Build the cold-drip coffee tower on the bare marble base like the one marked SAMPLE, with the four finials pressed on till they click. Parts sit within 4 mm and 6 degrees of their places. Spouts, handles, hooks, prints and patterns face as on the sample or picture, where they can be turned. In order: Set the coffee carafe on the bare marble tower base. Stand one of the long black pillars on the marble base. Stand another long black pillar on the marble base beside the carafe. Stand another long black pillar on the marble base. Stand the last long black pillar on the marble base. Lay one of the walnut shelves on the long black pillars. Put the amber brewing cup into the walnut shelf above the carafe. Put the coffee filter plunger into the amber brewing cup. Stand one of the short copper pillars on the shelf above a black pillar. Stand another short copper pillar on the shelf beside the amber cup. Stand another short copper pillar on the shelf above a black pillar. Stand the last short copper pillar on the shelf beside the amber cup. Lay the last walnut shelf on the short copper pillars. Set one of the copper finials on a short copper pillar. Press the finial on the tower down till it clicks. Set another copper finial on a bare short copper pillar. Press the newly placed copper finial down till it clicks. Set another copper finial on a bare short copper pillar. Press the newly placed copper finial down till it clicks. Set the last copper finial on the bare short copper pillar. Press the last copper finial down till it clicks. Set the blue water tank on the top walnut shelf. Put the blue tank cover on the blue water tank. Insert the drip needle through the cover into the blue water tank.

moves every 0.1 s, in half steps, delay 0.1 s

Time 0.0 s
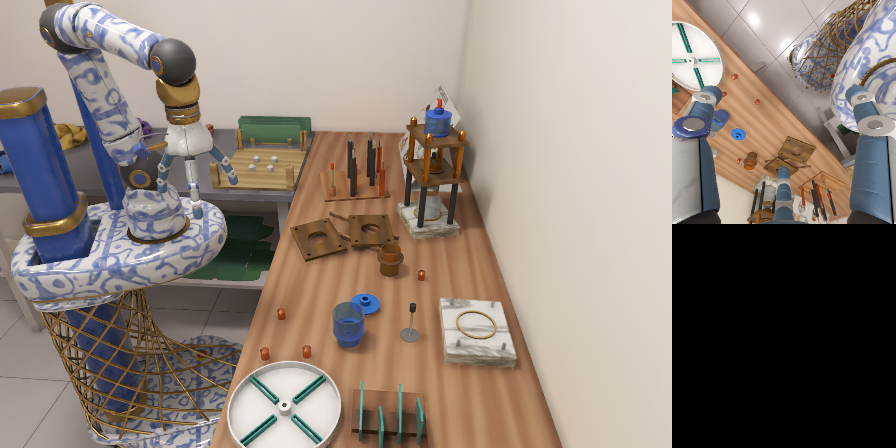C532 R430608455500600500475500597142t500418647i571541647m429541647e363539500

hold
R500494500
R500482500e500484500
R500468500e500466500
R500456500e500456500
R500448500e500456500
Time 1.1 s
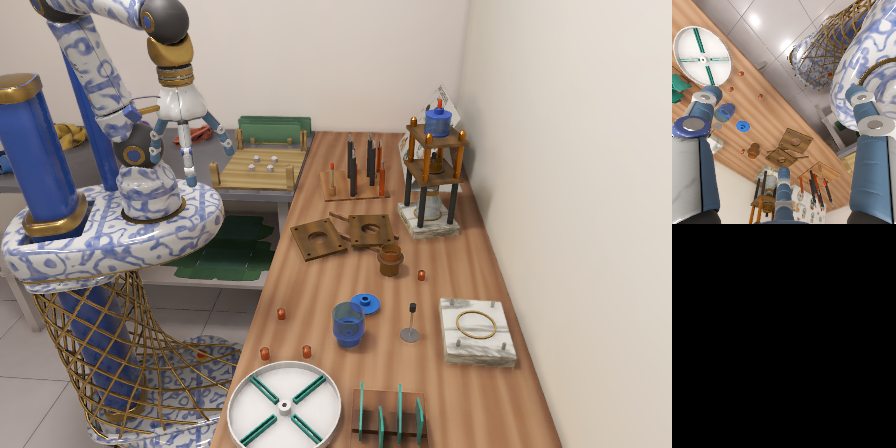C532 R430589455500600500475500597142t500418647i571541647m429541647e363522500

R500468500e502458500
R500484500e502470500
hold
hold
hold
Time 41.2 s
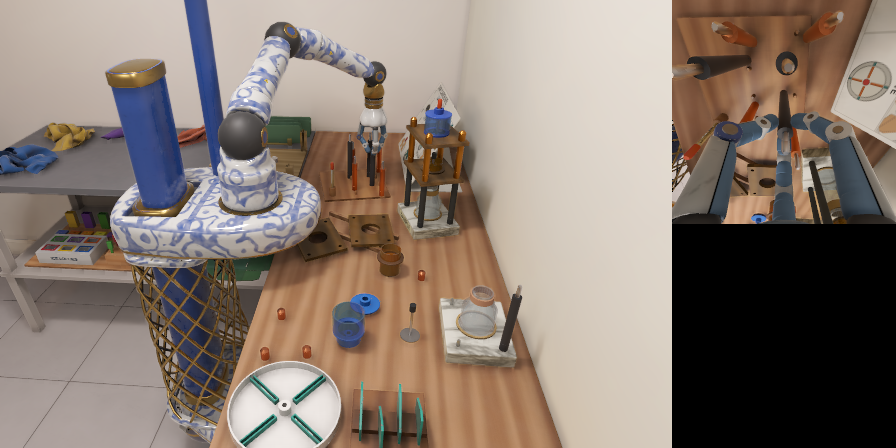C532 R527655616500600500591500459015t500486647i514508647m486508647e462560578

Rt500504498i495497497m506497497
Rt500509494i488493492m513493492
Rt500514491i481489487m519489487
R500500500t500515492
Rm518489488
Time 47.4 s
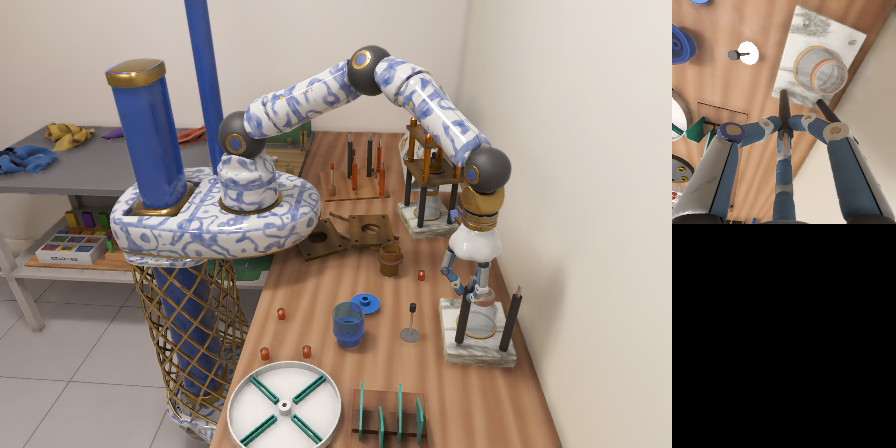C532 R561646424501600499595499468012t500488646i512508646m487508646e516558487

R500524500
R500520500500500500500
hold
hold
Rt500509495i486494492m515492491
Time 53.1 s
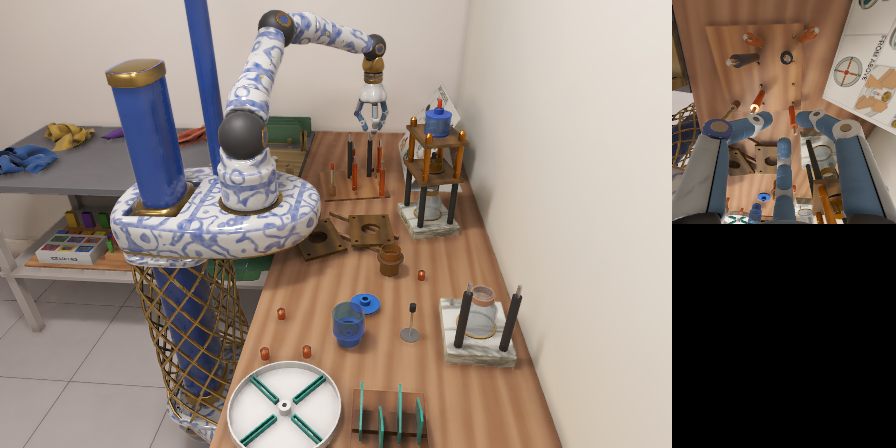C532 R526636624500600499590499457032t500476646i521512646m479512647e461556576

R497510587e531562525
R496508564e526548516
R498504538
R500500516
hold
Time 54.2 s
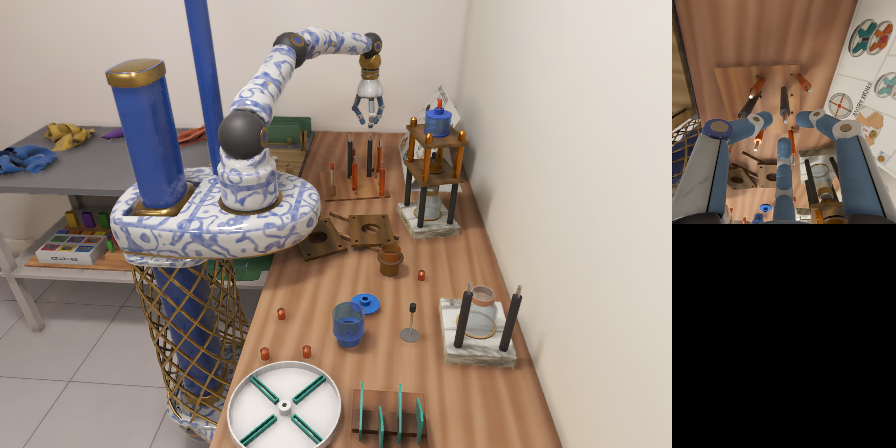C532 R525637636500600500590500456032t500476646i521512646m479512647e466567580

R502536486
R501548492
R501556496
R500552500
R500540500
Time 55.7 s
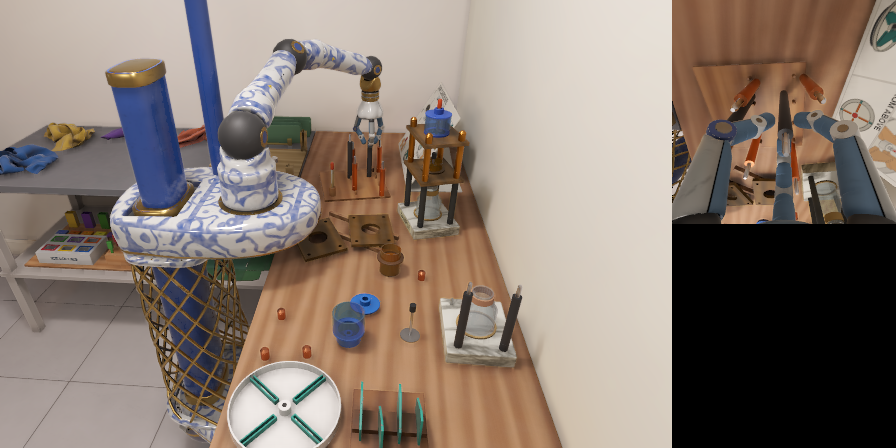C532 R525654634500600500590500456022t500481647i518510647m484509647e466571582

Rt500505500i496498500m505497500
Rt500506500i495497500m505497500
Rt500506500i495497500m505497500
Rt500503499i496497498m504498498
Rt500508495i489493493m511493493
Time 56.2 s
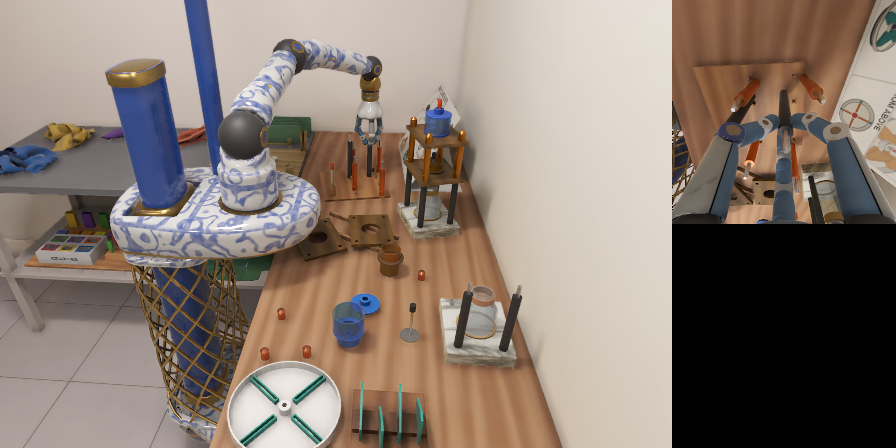C532 R525654634500600500590500456014t500486648i514509648m488507648e466571582

Rt500513492i482489488m518489488
Rt500515491i481489487m519489487
Ri481490488
hold
Rt500514493
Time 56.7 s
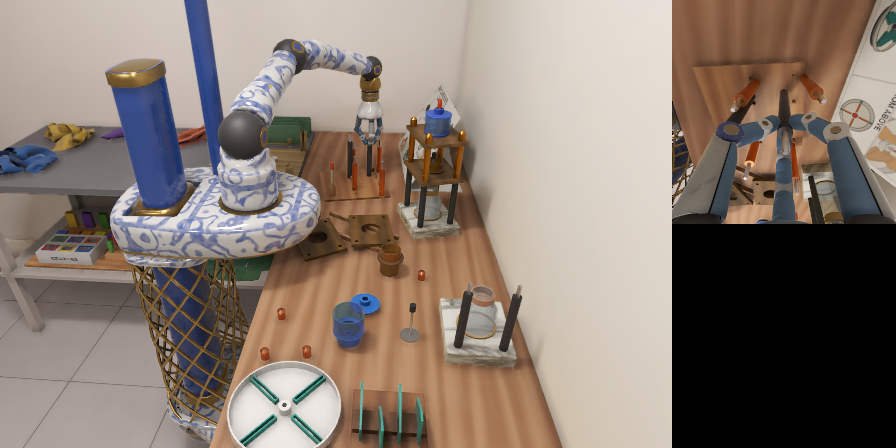C532 R525654634500600500590500456011t500486646i513507646m489506646e466572582

Ri482490489
hold
R500496500
R500486500
R500470498
R500444498
R499422494e492468489
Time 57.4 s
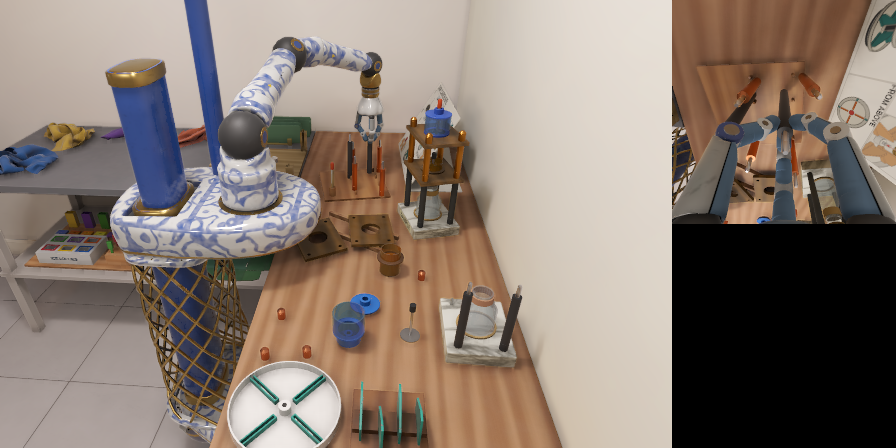C532 R526646634500600500590500456011t500486646i513507646m489506646e466568581

R498414471
R500416445
R502428421500500500500
R502440405
R504448397e472432457
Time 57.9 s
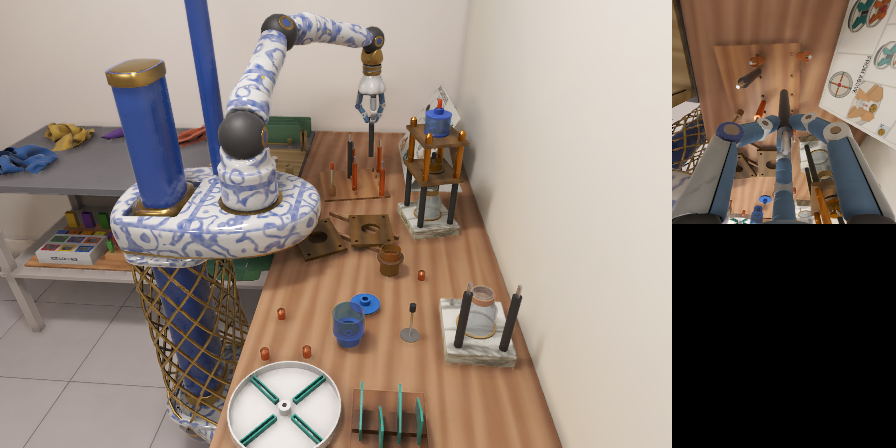C532 R526628618501600501590500457011t500486646i513507646m489506646e459550573

R506454394e476440458
R509462390498498502500e483442455
R511466390e491446452
R515468389e493452450
R515472389e498458449
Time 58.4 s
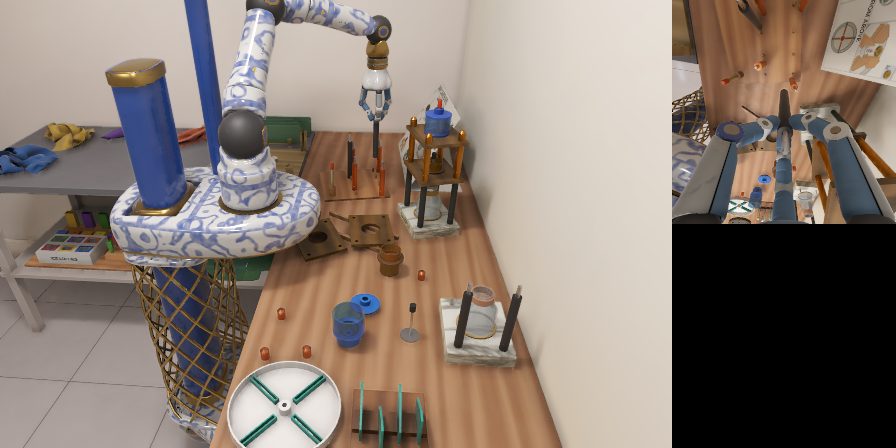C532 R528618590500600501591500458011t500486646i513507646m489506646e455535560

R517476389498498500500e502462450
R521476388e506466450
R523478388e511470455
R523482388496498499500e515476458
R527484389e519480458
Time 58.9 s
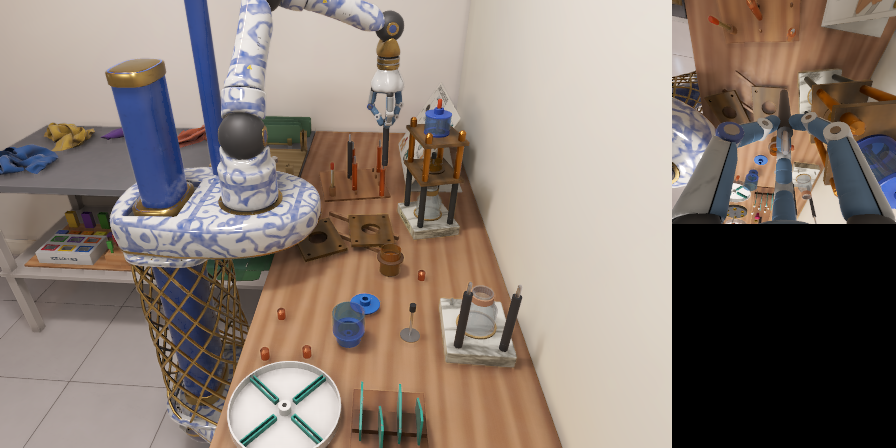C532 R534612557501600501592500460011t500486646i513507646m489506646e456526547

R529484389e522484463
R531486391498498502500e527490468
R533490392e533494473
R537492392498498500500e538498477
R538492395i481491489m518489488e541502480
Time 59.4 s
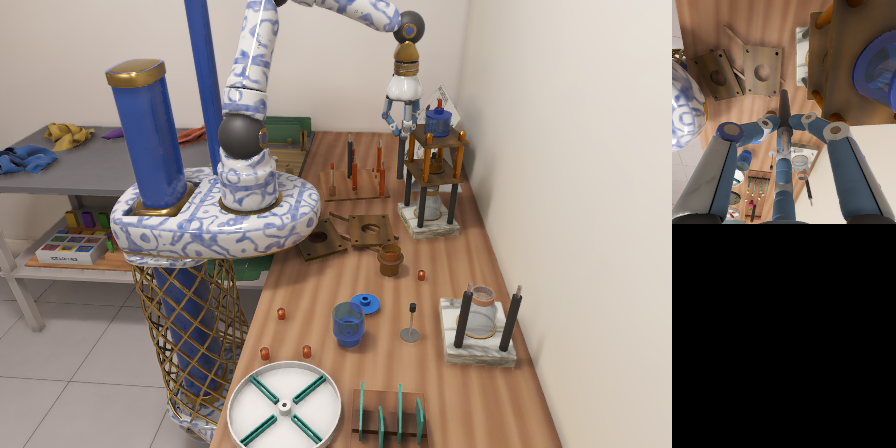C532 R542609531500600500592500461011t500486646i513507646m489506646e464523538

R540494395498498500500e549508483
R542498397e555514484
R544500397498498500500e561518483
R546502398e566522480
R548504400498498500500e571526474
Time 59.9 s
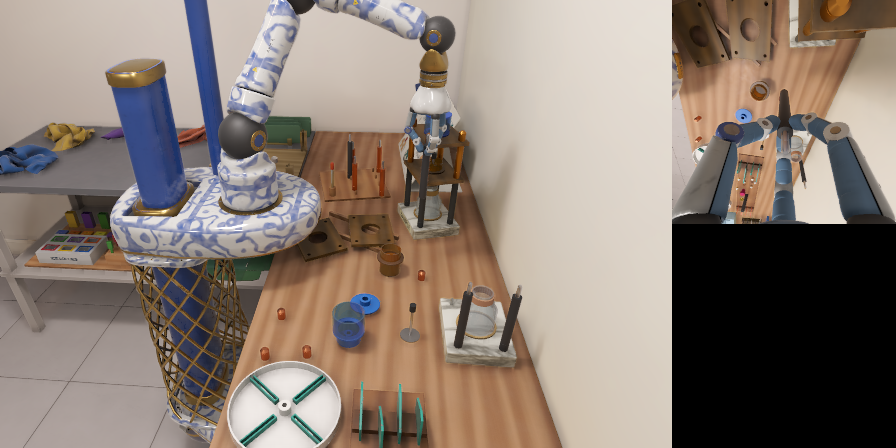C532 R554608504500600500593500463011t500486646i513508646m489506646e481527533

R552508401e574532469
R554512401498498498500e575538461
R555514403e574542455
R557518406500498498500e573546446
R559524408500498500500e572552440
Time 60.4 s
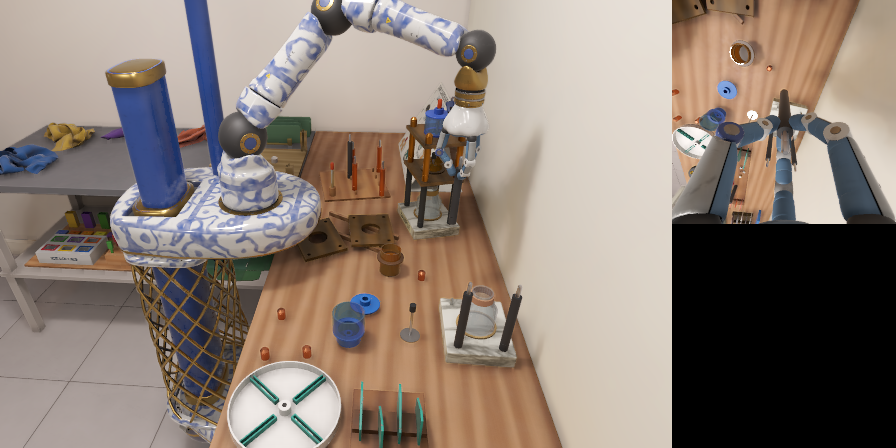C532 R568612477500600500593500464011t500486646i513508646m489506646e501538521

R558532412498498500500e567558435
R560538414498498498500e561566430
R558550422
R555560430500498498500
R545572444
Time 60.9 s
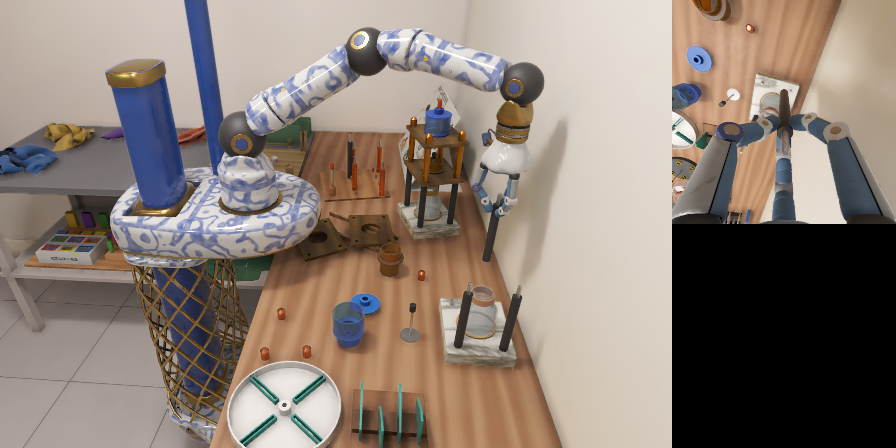C532 R585625453499600500594501466011t500486646i513508646m489506646e518557501

R532574462
R519560481
R509538495
R502516500
hold
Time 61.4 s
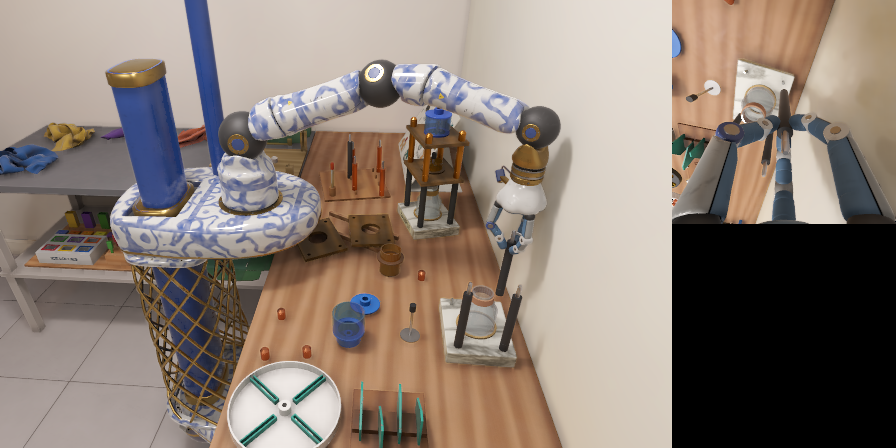C532 R588637449500600500594500466011t500486646i513508646m489506646e522566495

hold
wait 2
R497510506
R494520511
R494528515
R496530514
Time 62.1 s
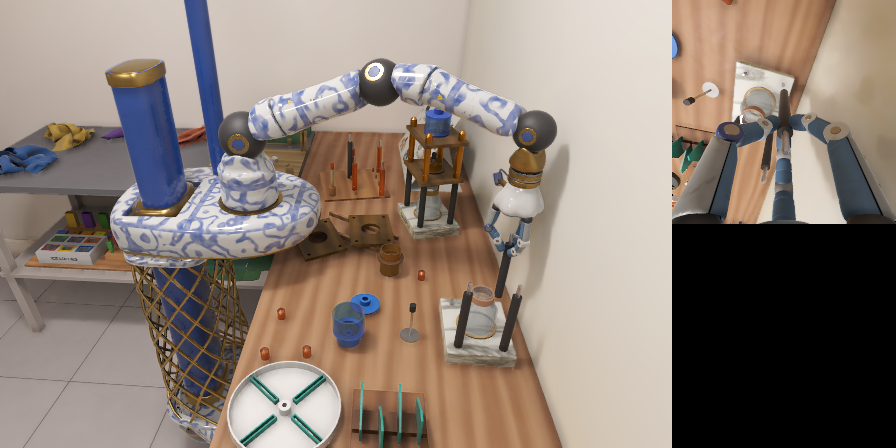C532 R588640451500600500594500466011t500486646i513508646m489506646e522566497

R499528508
R500522502
R500520500
R498520500
R498524500e505512507
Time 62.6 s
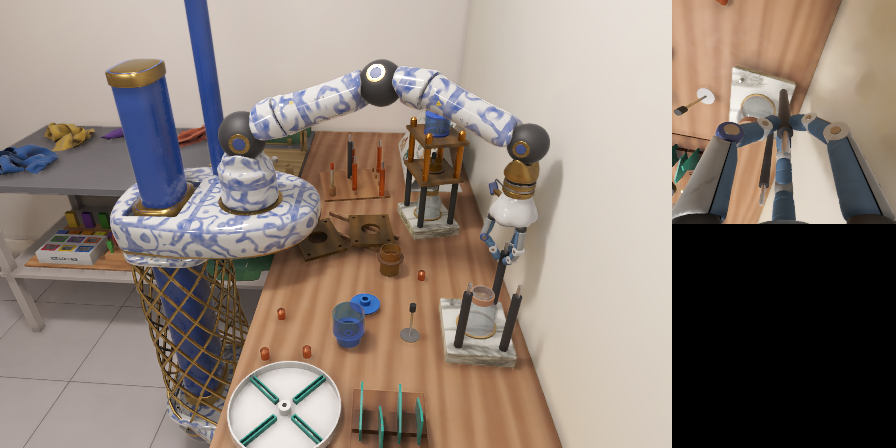C532 R587646452500600500594500466011t500487646i513508646m489506646e522567498

R500526500
R502520500500498500500
R500512500
R500510500500500500500
hold
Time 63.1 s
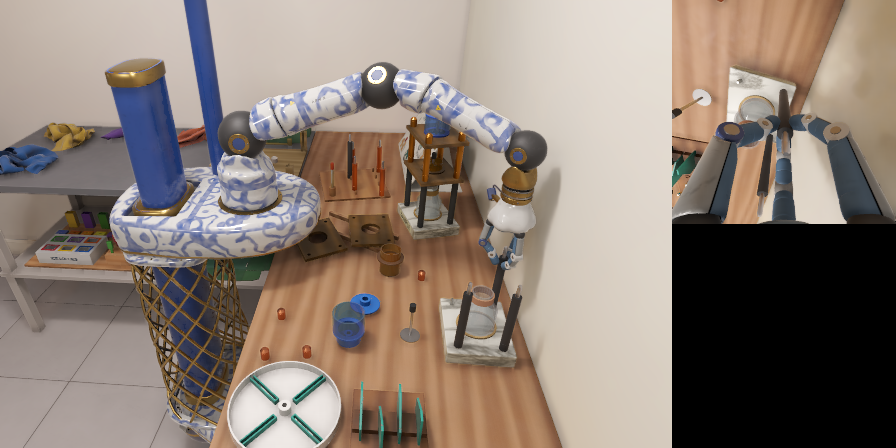C532 R587649452501600500594499466011t500487646i513508646m489506646e523568499

Rt500511495i486493493m514492492
Rt500504499i495498498m505497498
Rt500499500i501500500m499500500
Rt500499500i501501500m499500500
Rt500498500i501501500m499501500
Rt500498500i502501500m499501500
Rt500495500i505502500m494504500
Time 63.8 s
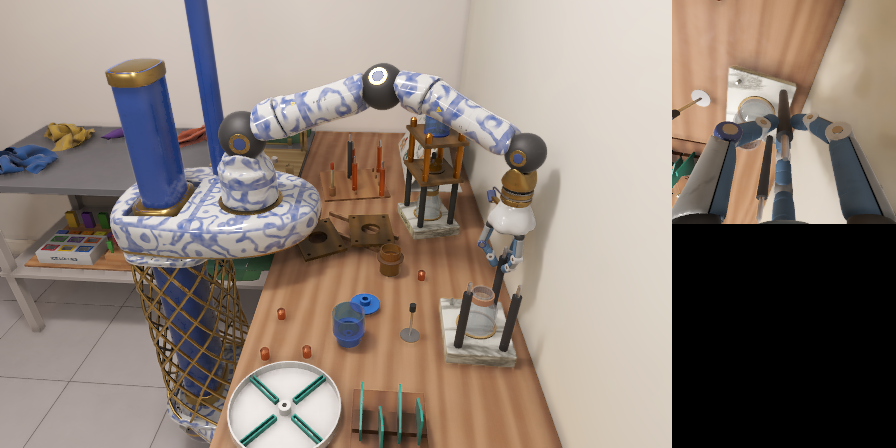C532 R587650452501600500594499466016t500484647i515509646m486507647e523569499

Rt500493500i506503500m492505500
Ri504502500m494504500
hold
hold
hold
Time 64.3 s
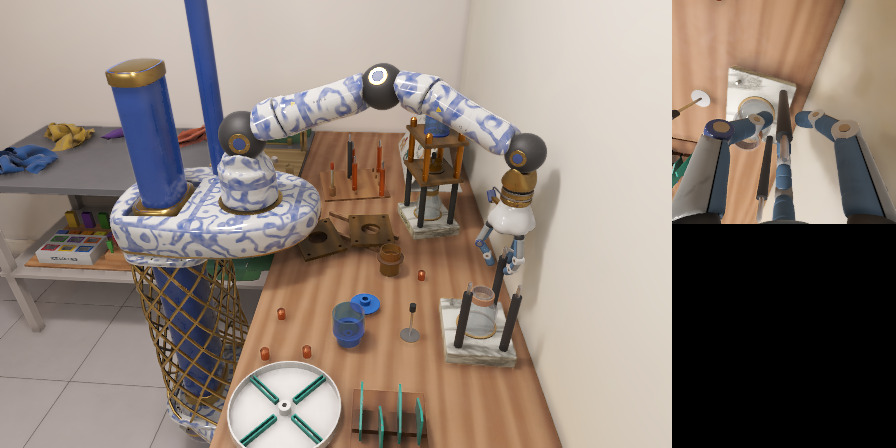C532 R587650452501600500594499466031t500477647i520512646m479512647e523569499

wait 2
R500486500
R500470500
R498444500
R495428503
R479434519
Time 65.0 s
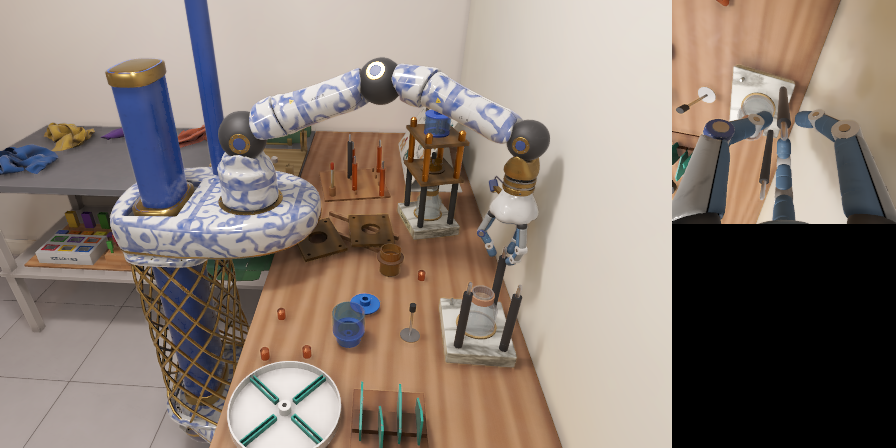C532 R587640452501600500594499466031t500477647i520512646m479512647e521564499

R458454538
R439470557500504500500e461434573
R428480572500506500500
R425486582500508500500
R425490584500508502500
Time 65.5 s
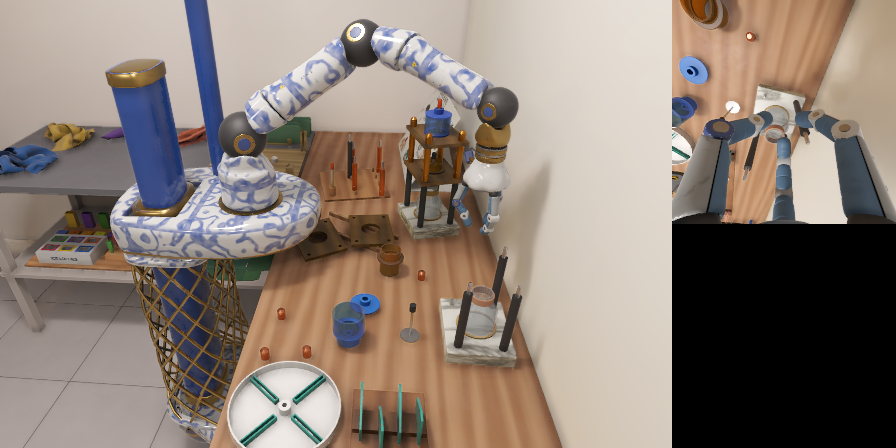C532 R569632471502600500593498462031t500477647i520512646m479512647e509546517

R428492584500508502500
R432494589502508502500e436456561
R435496591502508502500
R439498594500508502500
R441500596500510502500
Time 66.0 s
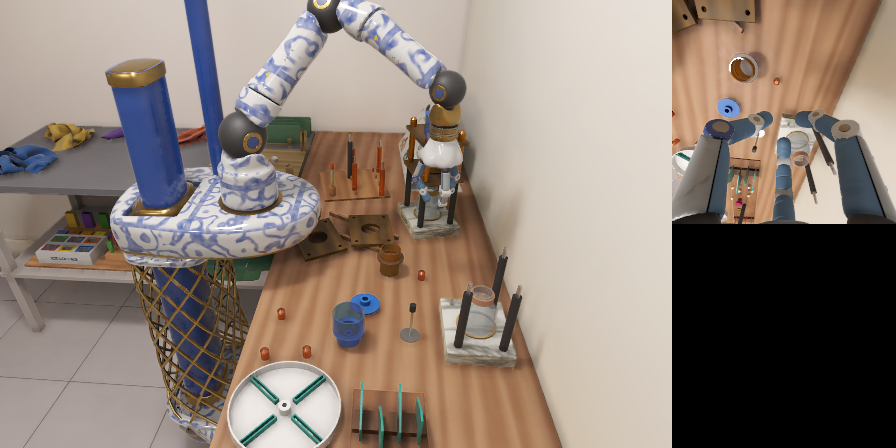C532 R553631492501600500590499457031t500477647i520512646m479512647e490533532

R442500598502510502500
R448500599502510502500
R450500600502510502500e434486536
R452500602502510500500e436490537
R456500605500510500500
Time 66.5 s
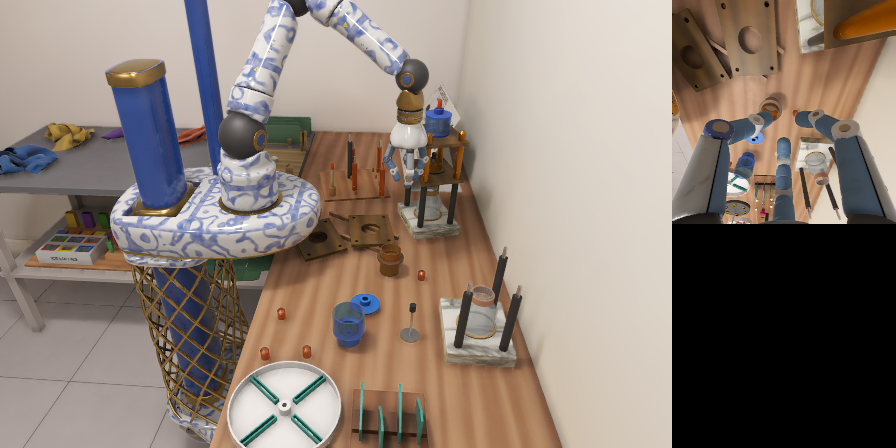C532 R537631522501600500585499447031t500477647i520512646m479512647e471527542

R460502605500510500500
R464502606502510500500
R466502606502510502500
R465504608502510502500
R470504607502510500500e460518536
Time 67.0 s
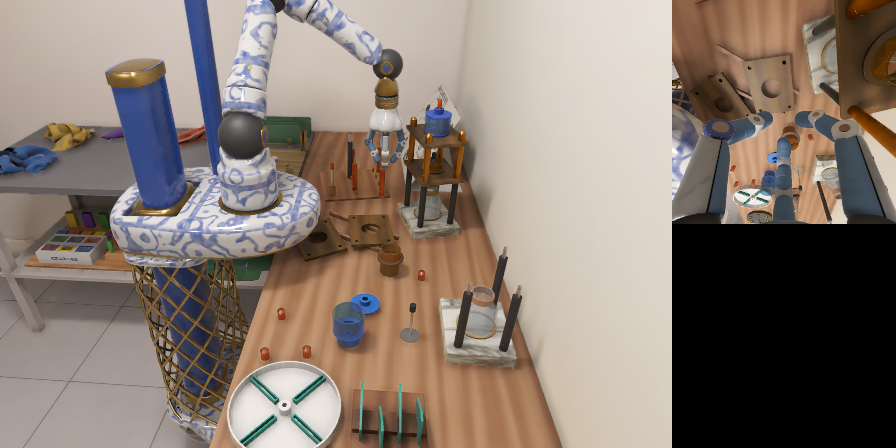C532 R527632551500600499580499439031t500477647i520512646m479512647e457528551

R472504607502510500500e462524539
R473504609502510500500e466526539
R473506611502510500500e470528538
R475506610504510501500e476530539
R477506608504508501500
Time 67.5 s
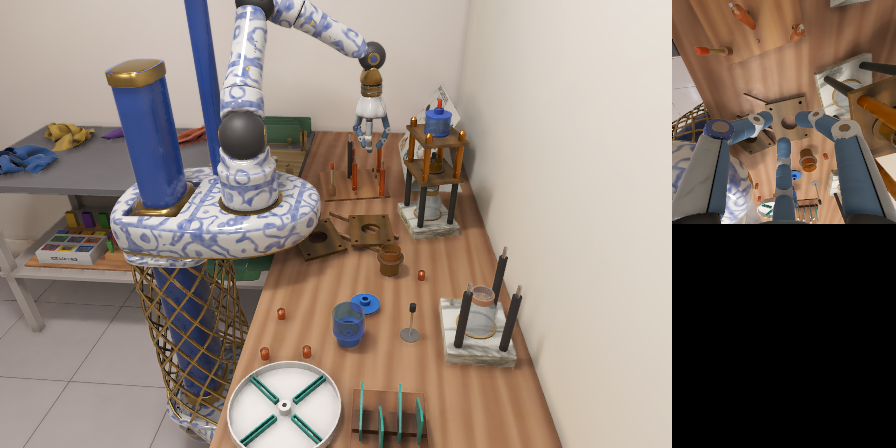C532 R520633577500600499574499433031t500477647i520512646m479512647e448536562

R477506610502508500500
R477506610502508500500
R479506608502508500500
R479508608502508500500e494546538
R477508610502508500500e496550538
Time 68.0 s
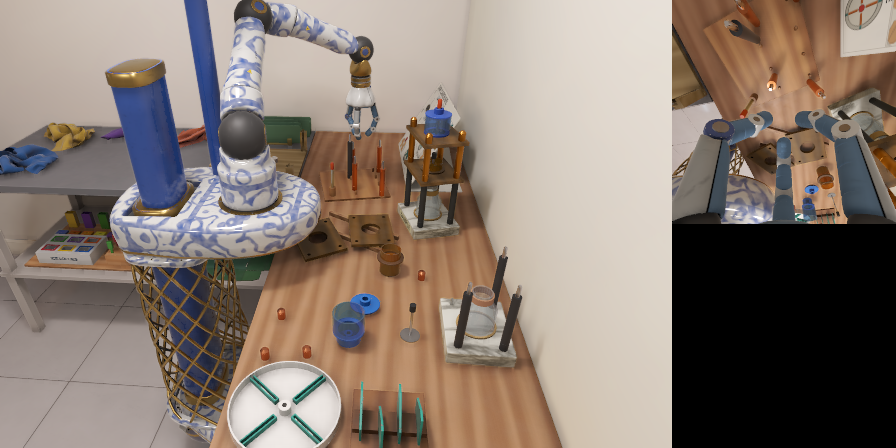C532 R514635609500600499568499426031t500477647i520512646m479512647e445547572

R473510609502506500500e501550535
R473510599502506500500e506546529
R475510585e507542523
R480506564502504498500
R490504539
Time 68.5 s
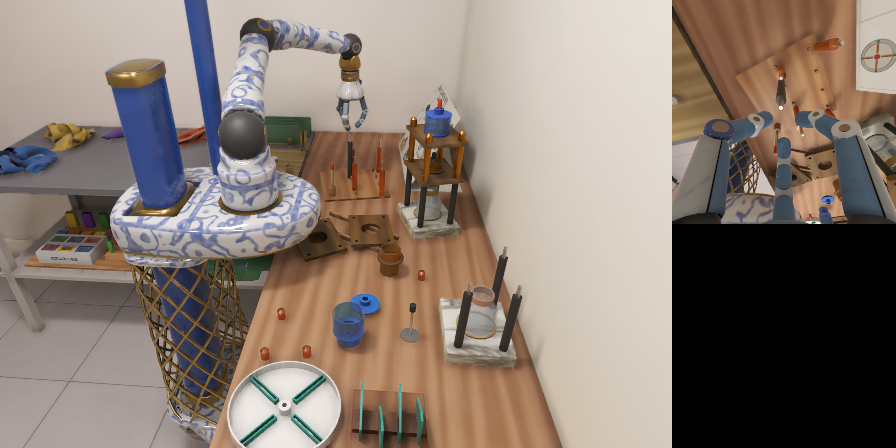C532 R507637631500600499564499423031t500477647i520512646m479512647e446559580

R495500517
R499500504
hold
hold
hold
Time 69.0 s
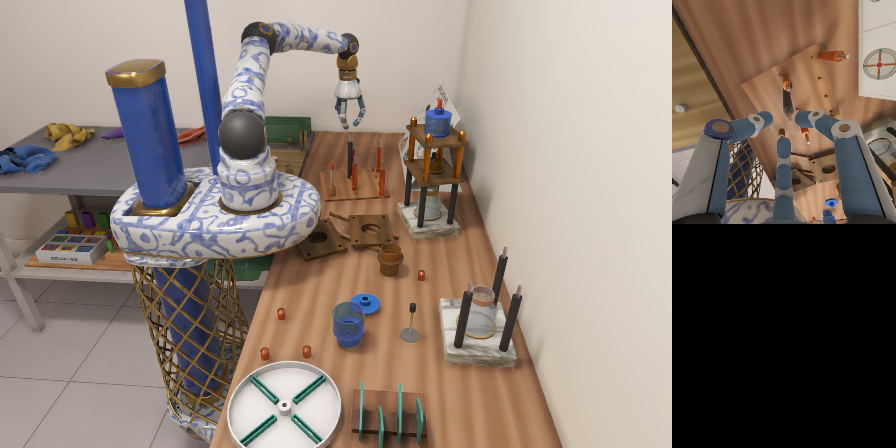C532 R507637633501600500564499423031t500477647i520512646m479512647e446560581

R503510492
R504524486
R502540488
R501550492
R503556494500500500500
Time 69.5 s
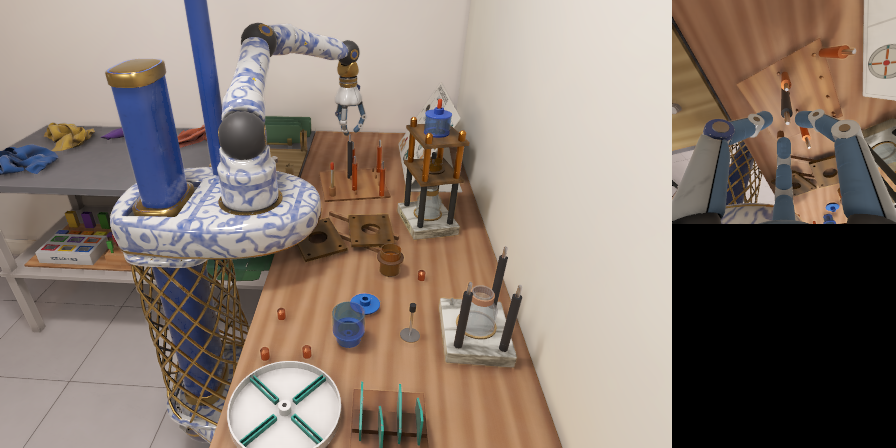C532 R507645631500600500564499423031t500477647i520512646m479512647e446562581

R502552498
R500542500
R500528500
R500514498
hold
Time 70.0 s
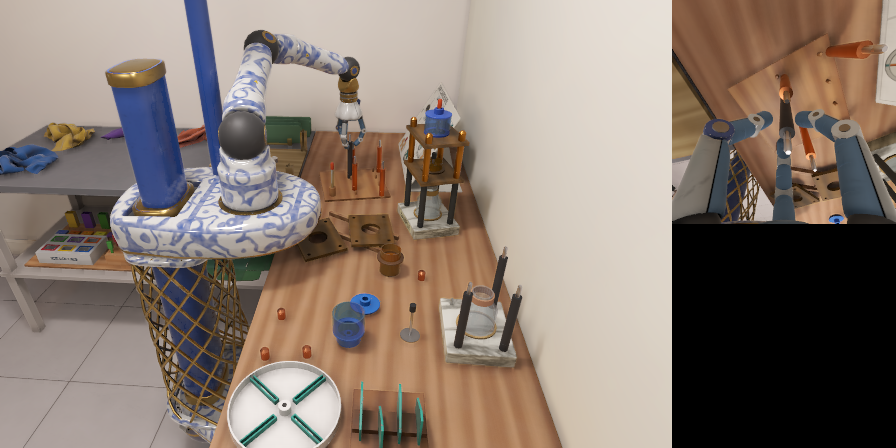C532 R507655631500600500564500423031t500477647i520512646m479512647e447566583

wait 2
Rt500505500i496498500m505497500
hold
Rt500505500i496498500m505497500
Rt500505500i496497500m505497500
Rt500505500i496497500m505497500
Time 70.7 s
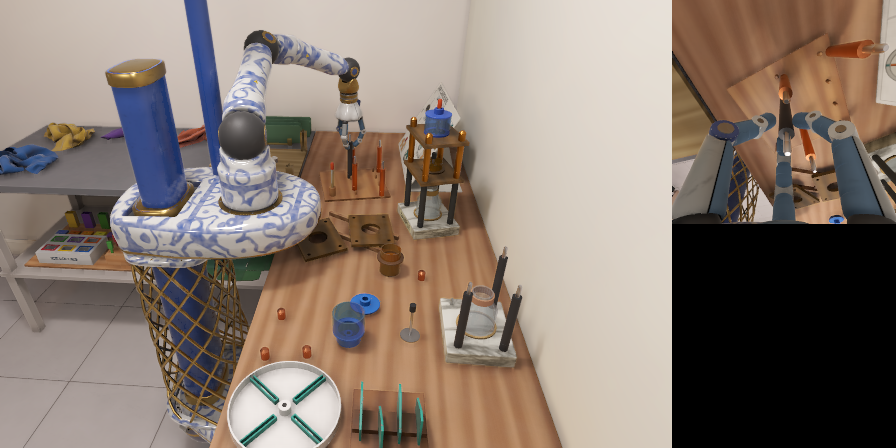C532 R507655631500600500564500423019t500483647i516509647m485509647e447566583

Rt500505500i496497500m505497500
Rt500505500i499500500m501500500
Rt500505497i493496496m508496495
Rt500510494i485492491m515491490
Rt500514491i480488487m520488486
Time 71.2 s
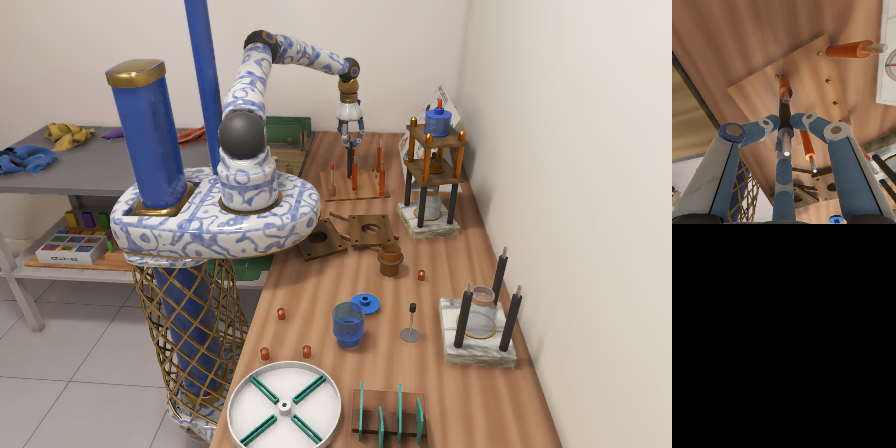C532 R507655631500600500564500423013t500487646i514507646m488507646e447566583

Ri480490488m519489488
hold
Rt500513493
hold
hold
R500486500e494498499
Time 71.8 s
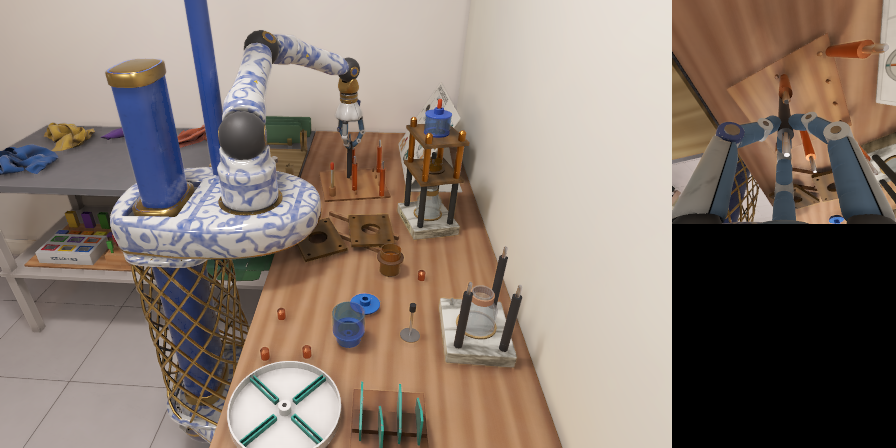C532 R507655631500600500564500423012t500487646i514507646m488507646e447566583

R500468500e494492497
R498444498
R501422492
R505406481
R511400467
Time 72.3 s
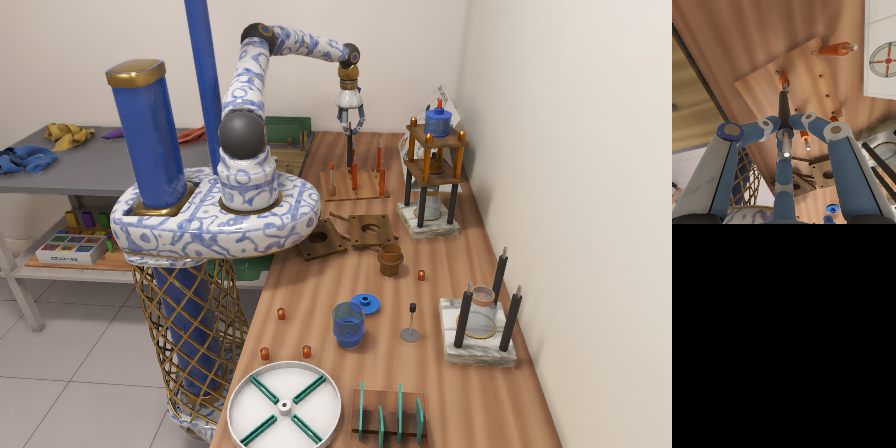C532 R508639629501600500564500423012t500487646i514507646m488507646e445558579

R516402450500502500500e495446467
R520412434e493448467
R524424421
R528438411498502502500
R531450404
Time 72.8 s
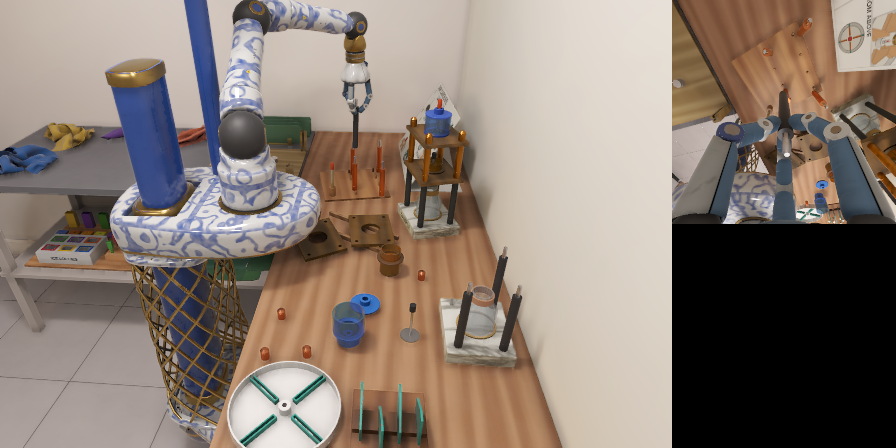C532 R514617611500600501563500422012t500487646i514507646m488507646e444543569

R532460400498502500500
R534468398498502500500e504464462
R534476394498502500500i480491488m517488489e507468465
R535484392498502500500e512470463
R535488392498502500500e516472464
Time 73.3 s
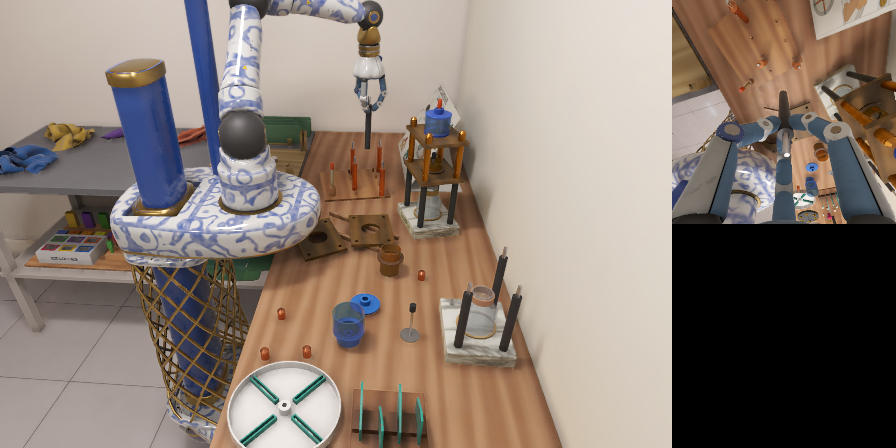C532 R523609580500600501562500421012t500487646i513507646m488507646e446532558

R535492390498502500500e519476467
R535498392498502500500
R535500390498504500500
R533504390
R533506392498502500500
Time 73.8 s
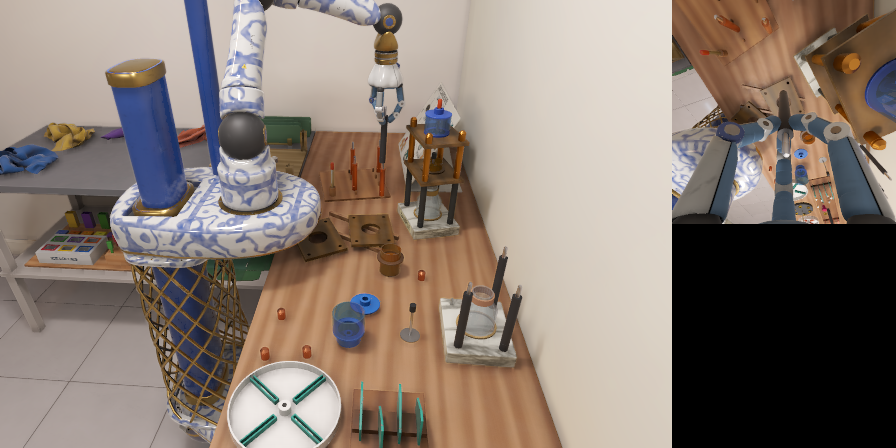C532 R532609551500600501560500420012t500487646i513507646m488507646e453526548

R532508394e537494481
R534512396498502500500
R534516396
R532516394498502500500
R533516392498502500500
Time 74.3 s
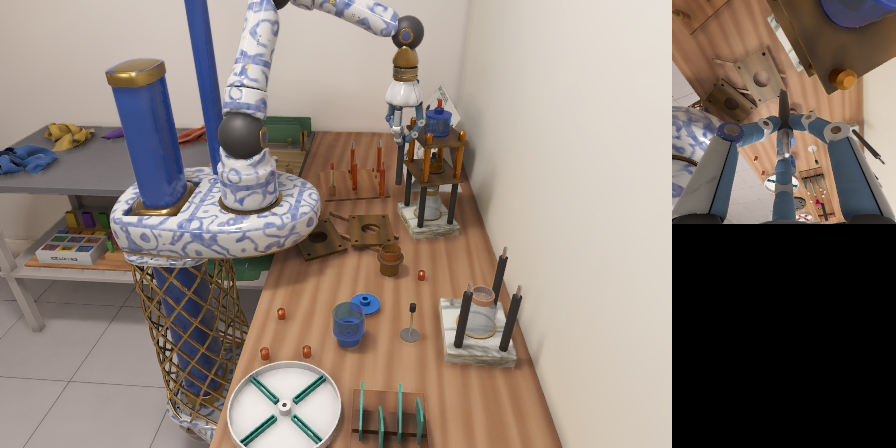C532 R541612526500600500559501419012t500487646i513507646m488507646e465525542

R532518396498502500500e559514483
R532522394498502500500e563518483
R532524396e566520478
R532526394498502500500
R532528396
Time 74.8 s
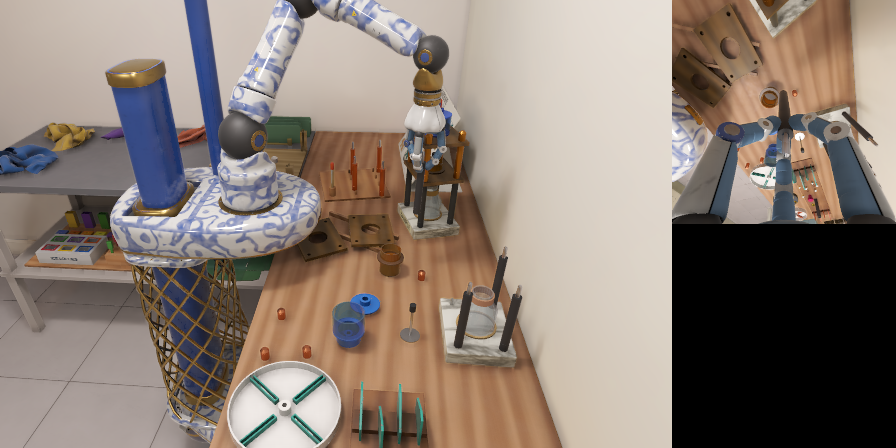C532 R549618497499600500558501418012t500487646i513507646m488507646e483530535

R532530398498502498500
R532532398
R532534398e570538454
R532536398498502500500e570546450
R531538404e563546445
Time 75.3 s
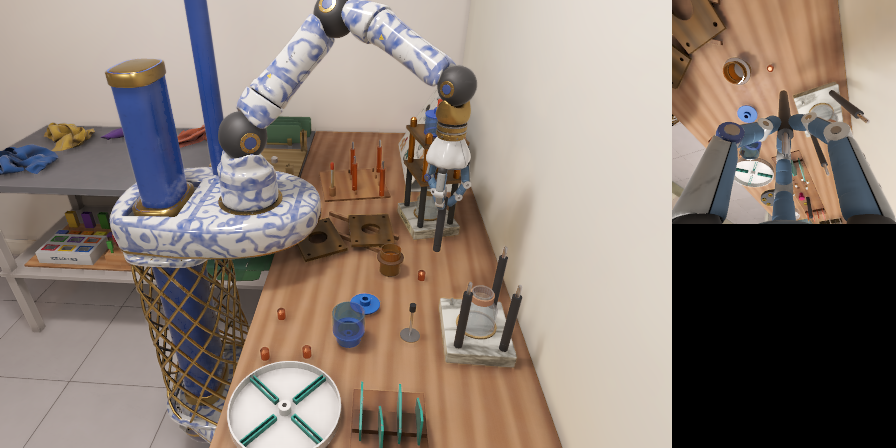C532 R558627470499600500556500417012t500487646i513507646m488507646e502539522

R528542411i480491488m518489489e553544443
R524542423e545542446
R516532446
R511520469
R504510486
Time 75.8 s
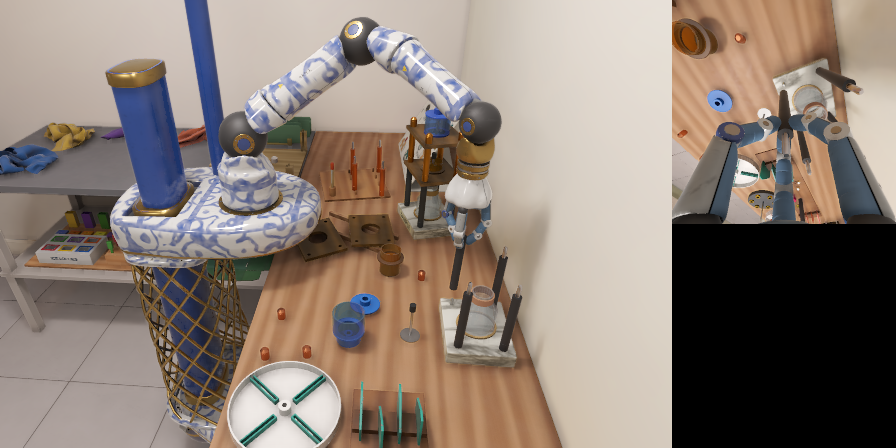C532 R564637452500600500556500417012t500487646i513508646m488507646e513549510

hold
R500498500
hold
hold
hold
R499510508
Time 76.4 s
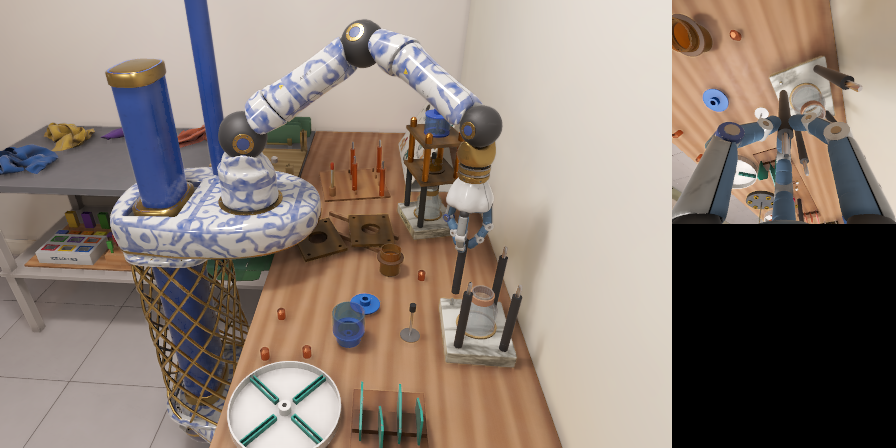C532 R564637452500600499556499417012t500487646i513508646m488507646e513549510

R500520514500500498500
R499528518
R499530518500500498500
R500528512
R499524504
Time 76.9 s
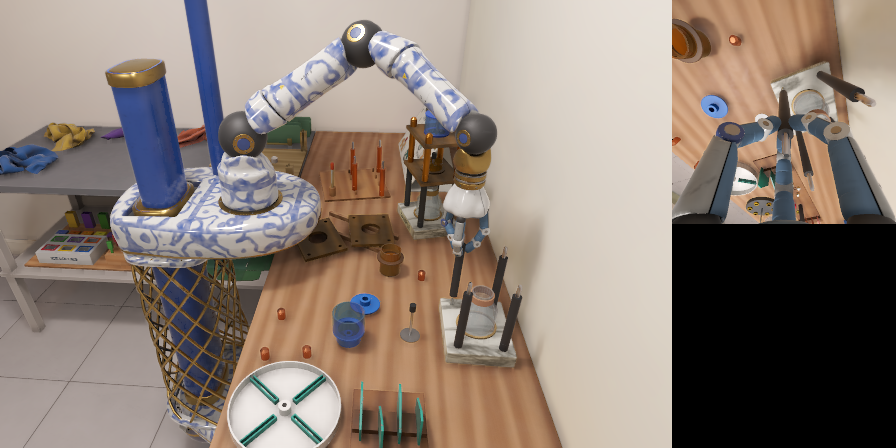C532 R564644456502600500556499417012t500487646i513508646m488507646e513550512

R500522498
R500522500
R500522502
R500522500
R500516500
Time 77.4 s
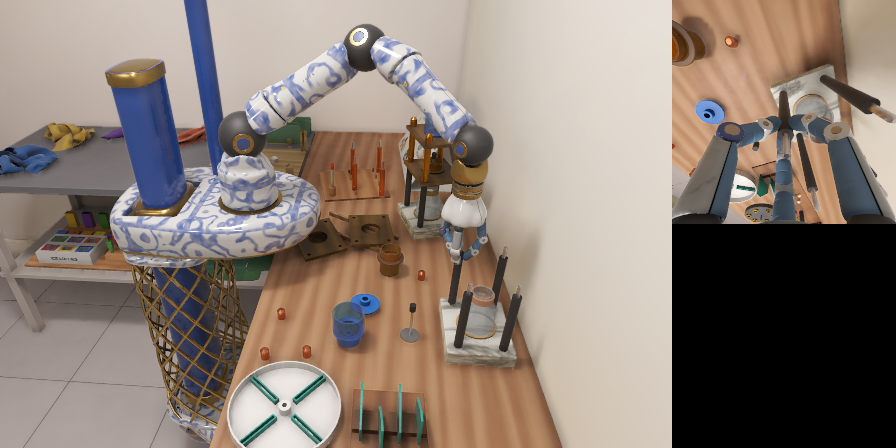C532 R564649456502600499556499417012t500487646i513508646m488507646e515552511

R500510500
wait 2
Rt500506497i490495495m510495495
Rt500500501i499500500m501500500
Rt500499500i501500500m499500500
Rt500499500i501501500m499501500
